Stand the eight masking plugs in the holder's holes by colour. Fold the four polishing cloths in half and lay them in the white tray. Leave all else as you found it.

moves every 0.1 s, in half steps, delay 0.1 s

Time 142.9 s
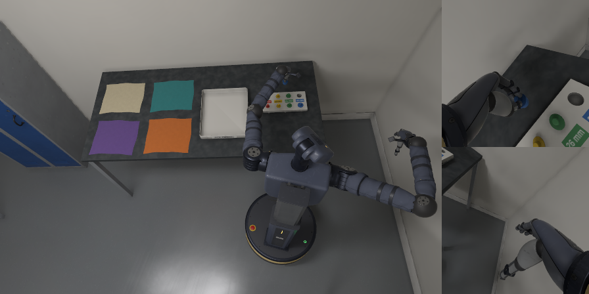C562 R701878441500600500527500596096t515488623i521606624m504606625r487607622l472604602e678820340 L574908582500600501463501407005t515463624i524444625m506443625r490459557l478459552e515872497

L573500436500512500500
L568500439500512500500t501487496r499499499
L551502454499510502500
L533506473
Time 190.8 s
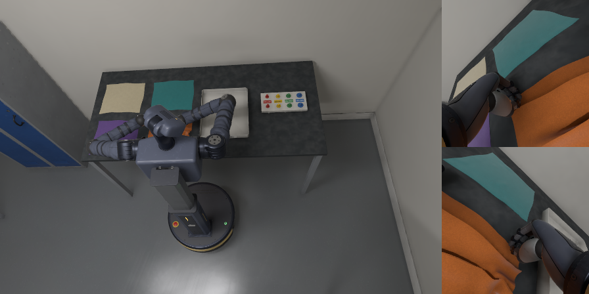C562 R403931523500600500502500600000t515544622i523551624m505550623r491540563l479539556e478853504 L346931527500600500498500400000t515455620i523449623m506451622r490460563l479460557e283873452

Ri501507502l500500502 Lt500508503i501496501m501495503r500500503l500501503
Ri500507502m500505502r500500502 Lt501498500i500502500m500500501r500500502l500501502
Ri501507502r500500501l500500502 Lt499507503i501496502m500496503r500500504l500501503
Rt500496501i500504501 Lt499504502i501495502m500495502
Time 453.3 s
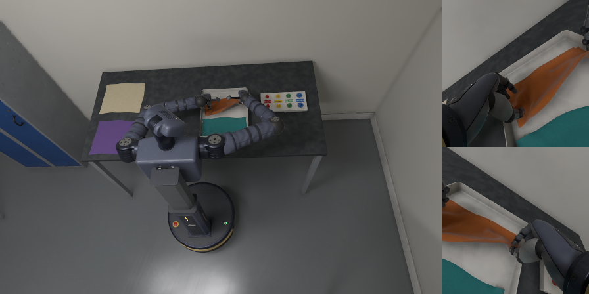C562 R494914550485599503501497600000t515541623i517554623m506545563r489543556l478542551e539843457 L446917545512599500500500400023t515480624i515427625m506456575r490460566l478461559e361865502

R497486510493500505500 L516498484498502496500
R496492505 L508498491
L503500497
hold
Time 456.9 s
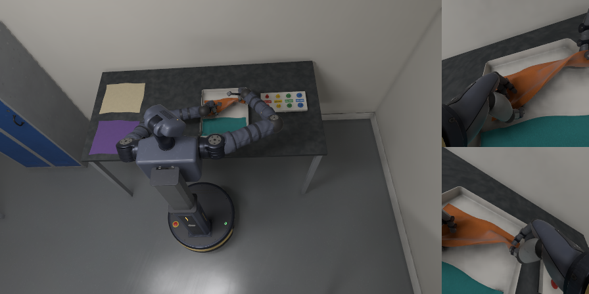C562 R493912551483599500501500600000t515541623i517554623m506545563r489543556l478542551e539842459 L453928543533594507519500402022t515479624i515427625m506456575r490460566l478461559e363876496

Lt500495500i500504500
Lt500496500i500504500
Lt500496500i500504500
Lt500496500i500504500
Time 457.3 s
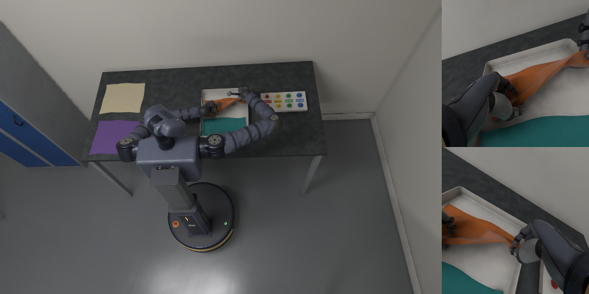C562 R493912551483599500501500600000t515541623i517555623m506545563r489543556l478542551e539842459 L453928543533594507519500402013t515472624i516433625m506456574r490460566l478461559e363876496

Lt500496500i500505500
Lt500496500
Lt500496500i500505500
Lt500496500i500505500
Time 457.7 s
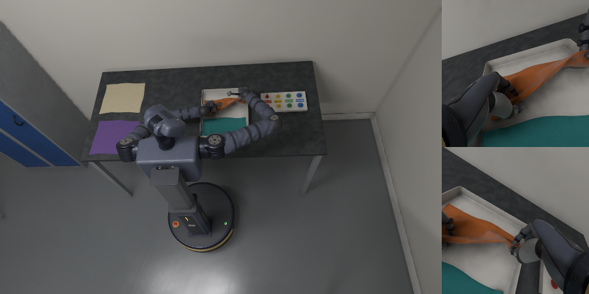C562 R493912551483599500501500600000t515541623i517554623m506545563r489543556l478542551e539842459 L453928543533594507519500402006t515468624i516437626m506456574r490460566l478461559e363876496

Lt500496500i500505500
Lt500495500i501505500
Lt500495500i501506500
Lt500494500i501506500
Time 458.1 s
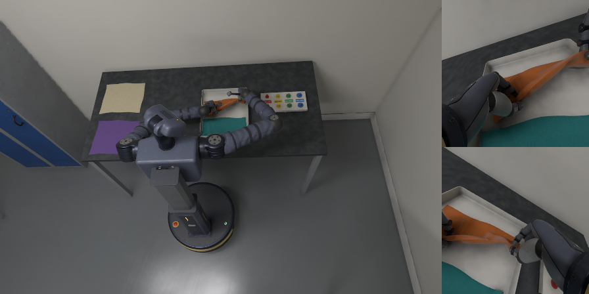C562 R493912551483599500501500600000t515541623i517554623m506545563r489543556l478542551e539842459 L453928543533594507519500402001t515465625i516441626m506456575r490460566l478461559e363876496

Lt500493499i501508499
Lt500492499i501509498
Lt499493499i500507498
Li500504499
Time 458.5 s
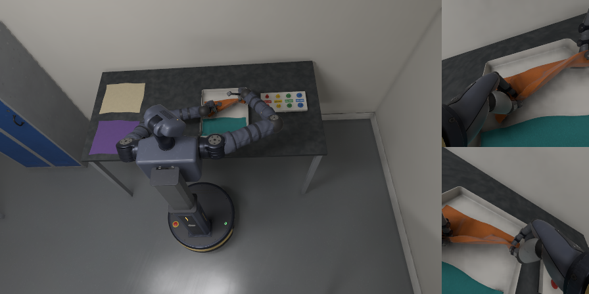C562 R493912551483599500501500600000t515541623i517554623m506545563r489543556l478542551e539842459 L453928543533594507519500402000t515461626i516445626m506456575r490460566l478461559e363876496

Lt500492497i501509497m500500499r500500499
Lt501487495i503515495m501500497r500500497l501499498
Lt501483493i503520493
Lm500500497r500500497l501500497
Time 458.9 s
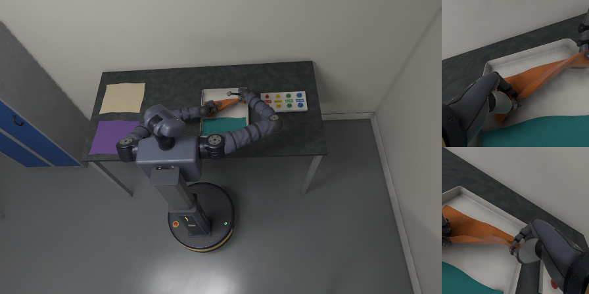C562 R493912551483599500501500600000t515541623i517554623m506545563r489543556l478542551e539842459 L453928543533594507519500402000t515461625i516446626m506456572r490460564l479460558e363876496

Lm500500497r500500497l500500498
Lm500500497l500500498
L500498500t501480493m500500497r500500497l500500498
L500496500m500500497l501499498
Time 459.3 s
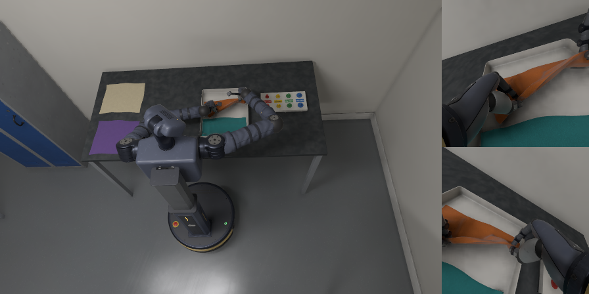C562 R493912551483599500501500600000t515541623i517554623m506545563r489543556l478542551e539842459 L453928543533594507519500402000t515462625i516447626m506456569r490460561l479460555e363876496

R500498500502500501500 L500492500500502500500m500500497r500499497l500499498e498490506
R503496500503500500500 L499490502499502502500m500500497r500499497l500499498
R503494500 L499488502499502502500m500500497l500500498
R500492500 L500486503r500499498l500499498
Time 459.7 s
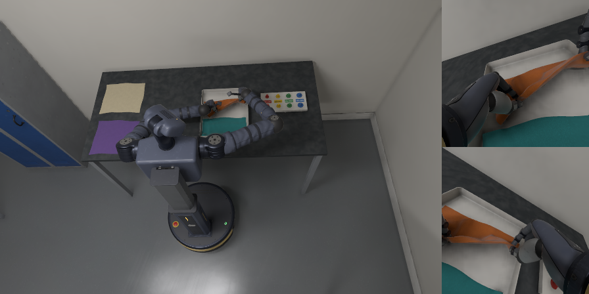C562 R494911551483599501501499600000t515541623i517554623m506545563r489543556l478542551e539842458 L453925543533594506518500402000t515462625i516447626m506456564r490459557l479459552e363875497

R500492500503500500500 L501482506500502503500m500499498
R502492501504500501500 L501478506502504504500
R502490501504500501500 L499474507502506504500r499499499
R502488501504500501500 L500470510502506504500
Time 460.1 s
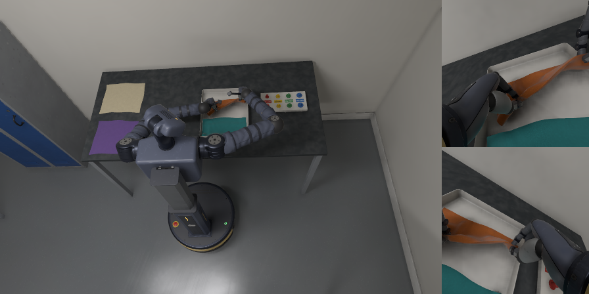C562 R494909552482598504501496600000t515541623i517554623m506545563r489543556l478542551e539841457 L453920545530595506515501401000t515462625i516447626m506455563r490458556l478458551e363872498

R500486503 L500466513503504505500
R500486503504500498500 L500466513503504505500r500499500
R502484504506500499500 L499466514502506504500e501474511
R502484504 L500464516502506504500e498472512
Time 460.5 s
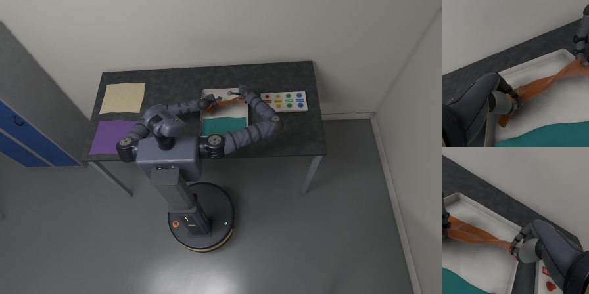C562 R494906552483598507501493600000t515541623i517554623m506545563r489543556l478542551e540841456 L453914548527596507512504401000t515462625i516447626m506455563r490457556l478458551e364867500

R503482505503500500500 L499464517503506505500e501474511
R502482507506500499500 L499466520505506504500
R502480510 L499466523505506504500e501468511
R503478513504500501500 L499464523505506504500e500458513
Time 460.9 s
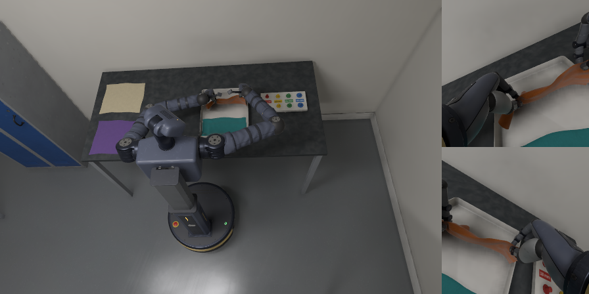C562 R495902554483598510501490600000t515541623i517554623m506545563r489543556l478542551e540840456 L453906552524597508507507400000t515462625i516447626m506455563r490457556l478458551e364861503

R502476517504500501500 L500462526506506502500e500458513
R501476521504500501500 L499466530506506502500e502468510
R499476523504500501500 L497468532505506504500
R501478524504500501500 L499470533505506504500
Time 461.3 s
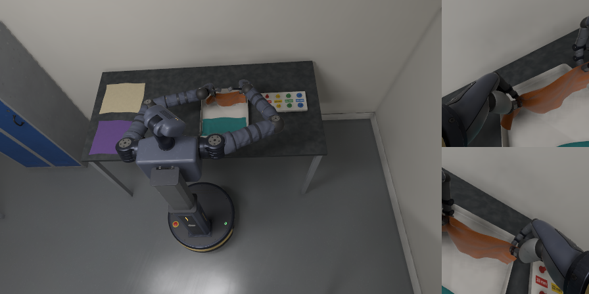C562 R495897559482597513501487599000t515541623i517554623m506545563r489543556l478542551e539839457 L453899558522597511502511401000t516462625i516447626m506455563r490457556l478458551e364854505

R500482526504500501500 L499476533506504502500
R500488526504500501500 L499482530506504502500
R501492527506500499500 L500486531506504502500
R501494527506500499500 L499490533507502501500
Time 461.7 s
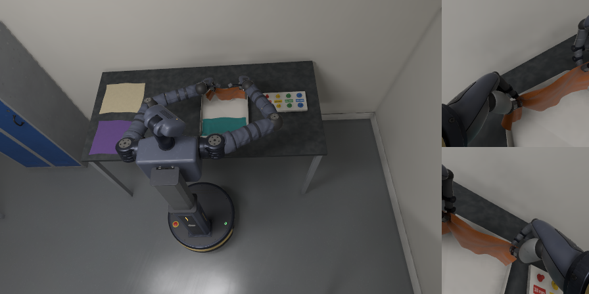C562 R495894565481597516501484599000t515541623i517554623m506545563r489543556l478542551e538839460 L452895566520597514498515401000t516462625i516447626m506455563r490457556l478458551e366851505

R501496530506500499500 L500494531507500501500
R500498531506500499500 L500494531507498501500
R499498533504500501500 L502494533
R500498534504500501500 L500496534506500499500
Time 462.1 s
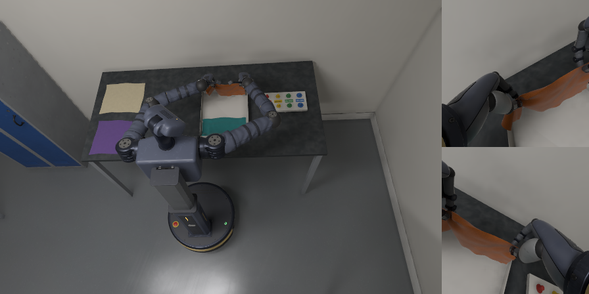C562 R496894572481596520501480598000t515541623i517554623m506545563r489543556l478542551e536840465 L453893573520596518499519402000t516462625i516447626m506455563r490457556l478458551e369850505

R500498531506500499500e489494520 L500496528507500501500
R499500523e491496514 L499498520
R500498513503500500500 L498498512
R500500503
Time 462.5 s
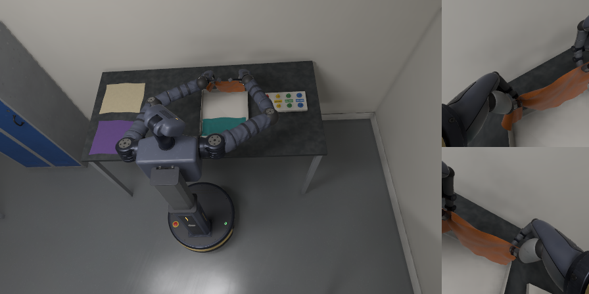C562 R496893577481596522501478597000t515541623i517554623m506545563r489543556l478542551e534840468 L452893578519596521499522402000t516462625i516447626m506455563r490457556l478458551e371850504

L500500500
hold
hold
hold
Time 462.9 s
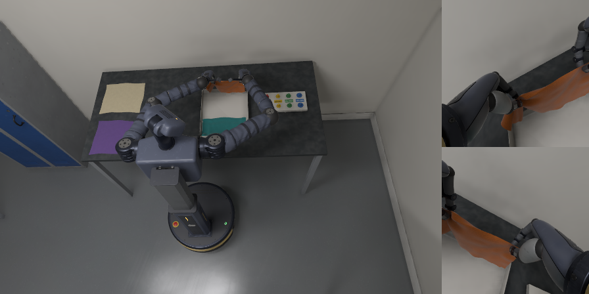C562 R495893577481596522501477597000t515541623i517554623m506545563r489543556l478542551e534840469 L453893578519596521499522402000t516462625i516447626m506455563r490457556l478458551e372850504

hold
hold
hold
hold
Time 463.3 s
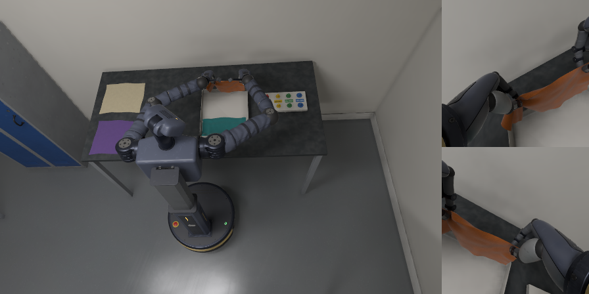C562 R496893577481596522501477597000t515541623i517554623m506545563r489543556l478542551e534840468 L453893578519596521499522402000t516462625i516447626m506455563r490457556l478458551e372850504

hold
hold
hold
hold
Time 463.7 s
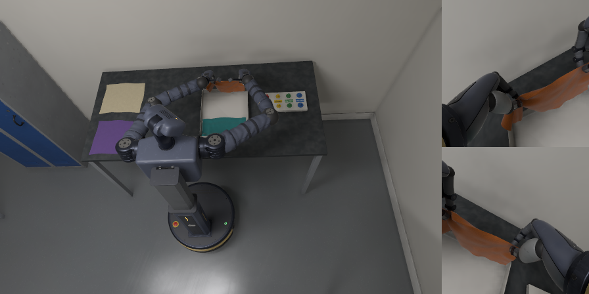C562 R496893577481596522501477597000t515541623i517554623m506545563r489543556l478542551e534840468 L453893578519596521499522402000t516462625i516447626m506455563r490457556l478458551e371850504

hold
hold
hold
hold
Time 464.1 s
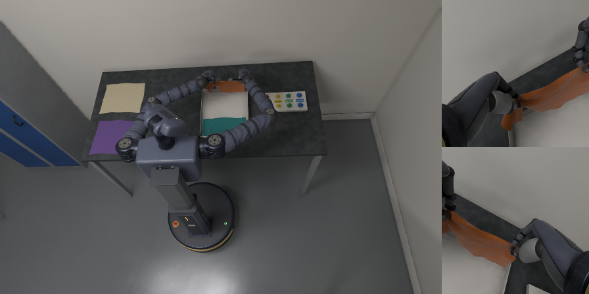C562 R496893577481596522501477597000t515541623i517554623m506545563r489543556l478542551e534840468 L453893578519596521499522402000t516462625i516447626m506455563r490457556l478458551e371850504

hold
hold
hold
hold
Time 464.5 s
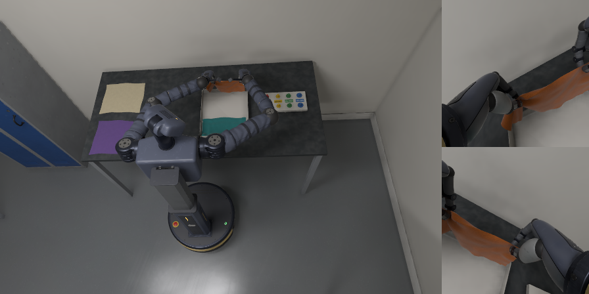C562 R496893577481596522501477597000t515541623i517554623m506545563r489543556l478542551e534840468 L453893578519596521499522402000t516462625i516447626m506455563r490457556l478458551e371850504

hold
hold
hold
hold
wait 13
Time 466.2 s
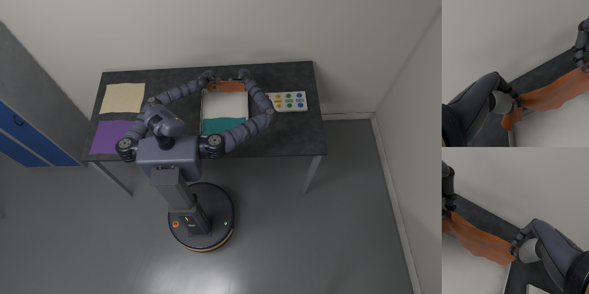C562 R496893577481596522501477597000t515541623i517554623m506545563r489543556l478542551e534840468 L453893578519596521499522402000t516462625i516447626m506455563r490457556l478458551e371850504

hold
hold
hold
hold
hold
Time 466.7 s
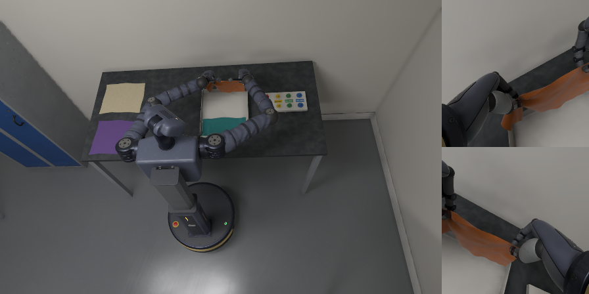C562 R496893577481596522501477597000t515541623i517554623m506545563r489543556l478542551e534840468 L453893578519596521499522402000t516462625i516447626m506455563r490457556l478458551e371850504

hold
hold
hold
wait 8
R497500500 L497500500502506504500
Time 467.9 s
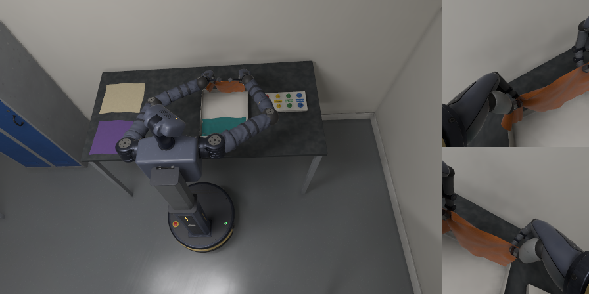C562 R496893577481596522501477597000t515541623i517554623m506545563r489543556l478542551e534840468 L453893578519596521499522402000t516462625i516447626m506455563r490457556l478458551e371850504

R493500502 L494500501504510508500
R489500501 L489502501504516511500
R486500501500502497500 L487502500503520513500
R486502501 L486502501504520514500e479488506
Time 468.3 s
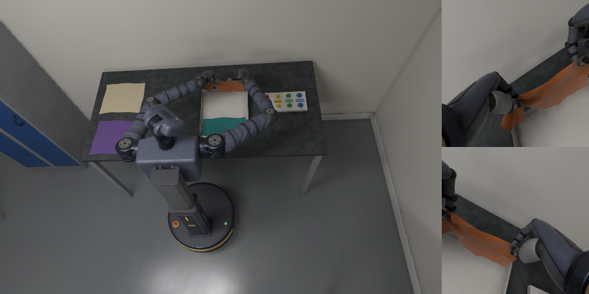C562 R494894577482596522502478597000t515541623i517554623m506545563r489543556l478542551e533840469 L450893578514597522486524404000t516462625i516447626m506455563r490457556l478458551e369849505

R486502501 L486502501504520514500
R486502501500500497500 L486502501503522515500
R486500501 L489502501503522515500
R486500501 L487502500504520514500
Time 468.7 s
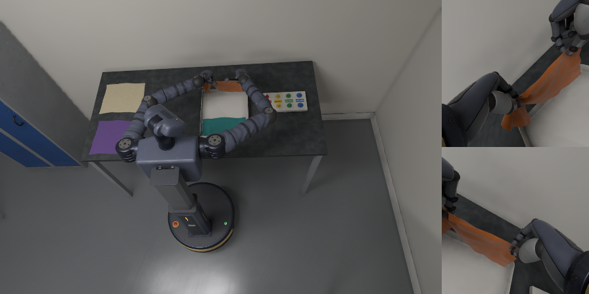C562 R490894578484596522501478597000t515541623i517554623m506545563r489543556l478542551e532841471 L447894579506597523466524409000t516462625i516447626m506455563r490457556l478458551e365847506

R486500501 L486502501504520514500
R489500501501500498500 L489502501503516513500
R493502502 L493500499502512507500
R497502500 L496500499500506503500
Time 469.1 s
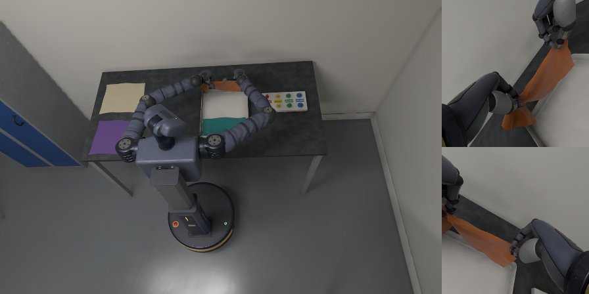C562 R488894578484596523501477597000t515541623i517554623m506545563r489543556l478542551e531842472 L445894579501597525455523414000t516462625i516447626m506455563r490457556l478458551e362846506

hold
hold
hold
hold
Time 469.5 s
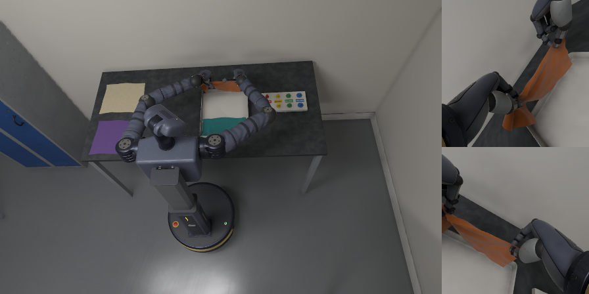C562 R488894578484596523501477597000t515541623i517554623m506545563r489543556l478542551e531842472 L445894579501597525454522414000t516462625i516447626m506455563r490457556l478458551e362846507

hold
hold
hold
hold
hold
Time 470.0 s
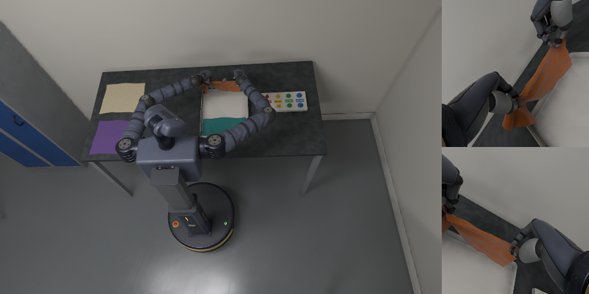C562 R488894578484596523501477597000t515541623i517554623m506545563r489543556l478542551e531842472 L445894579501597525455522414000t516462625i516447626m506455563r490457556l478458551e362846507

hold
hold
hold
hold
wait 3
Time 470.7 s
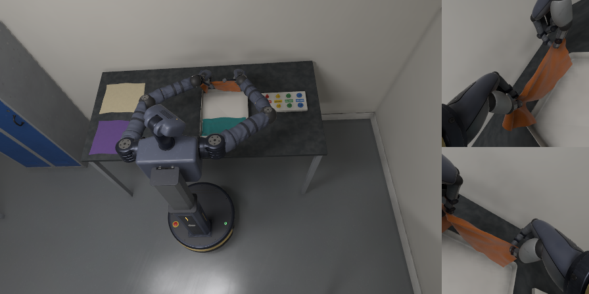C562 R488894578484596523501477597000t515541623i517554623m506545563r489543556l478542551e531842472 L445894579501597525455522414000t516462625i516447626m506455563r490457556l478458551e362846507

hold
hold
hold
hold
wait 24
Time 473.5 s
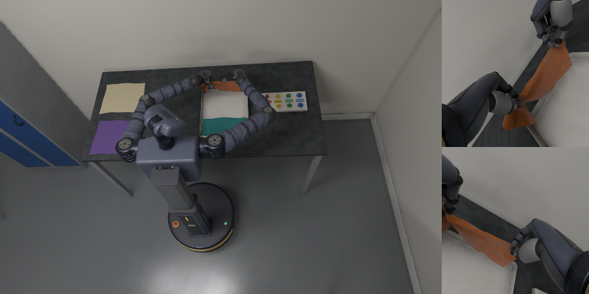C562 R488894578484596523501477597000t515541623i517554623m506545563r489543556l478542551e531842472 L445894579501597525455522414000t516462625i516447626m506455563r490457556l478458551e362846507

hold
hold
hold
hold
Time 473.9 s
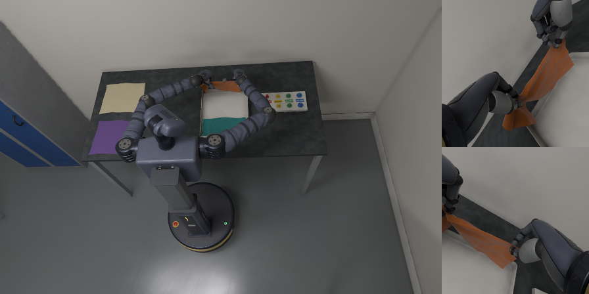C562 R488894578484596523501477597000t515541623i517554623m506545563r489543556l478542551e531842472 L445894579501597525455522414000t516462625i516447626m506455563r490457556l478458551e362846507

hold
hold
hold
hold
hold
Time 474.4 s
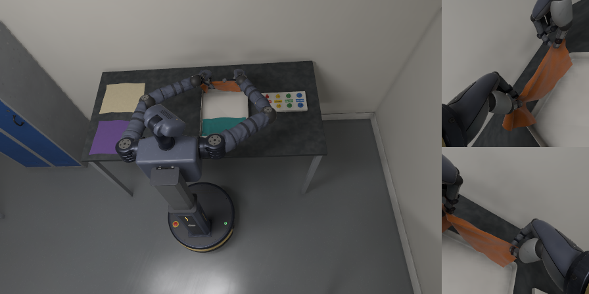C562 R488894578484596523501477597000t515541623i517554623m506545563r489543556l478542551e531842472 L445894579501597525455522414000t516462625i516447626m506455563r490457556l478458551e362846507

hold
hold
hold
hold
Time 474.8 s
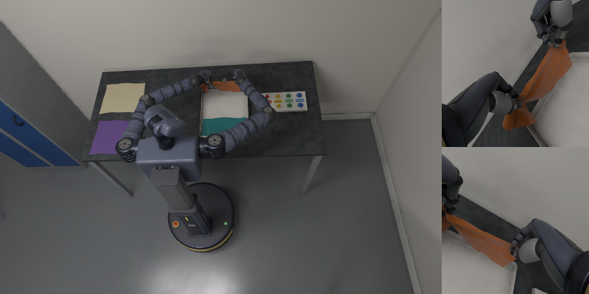C562 R488894578484596523501477597000t515541623i517554623m506545563r489543556l478542551e531842472 L445894579501597525455522414000t516462625i516447626m506455563r490457556l478458551e362846507

hold
hold
hold
hold
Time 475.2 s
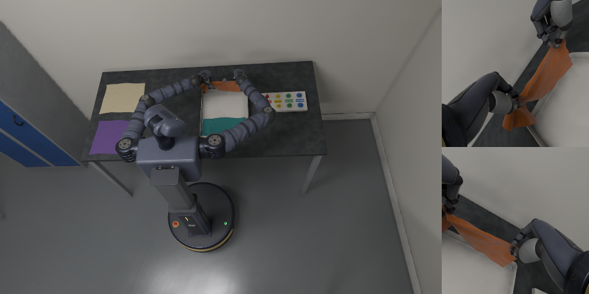C562 R488894578484596523501477597000t515541623i517554623m506545563r489543556l478542551e531842472 L445894579501597525455522414000t516462625i516447626m506455563r490457556l478458551e362846507

hold
hold
hold
hold
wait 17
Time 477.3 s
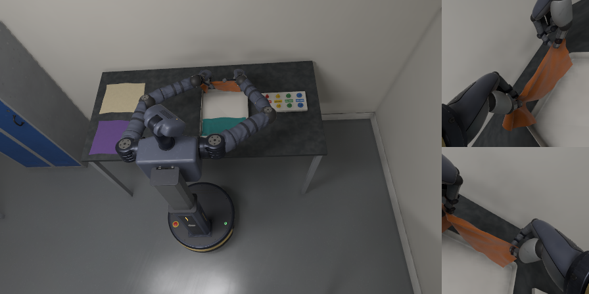C562 R488894578484596523501477597000t515541623i517554623m506545563r489543556l478542551e531842472 L445894579501597525455522414000t516462625i516447626m506455563r490457556l478458551e362846507

hold
hold
hold
hold
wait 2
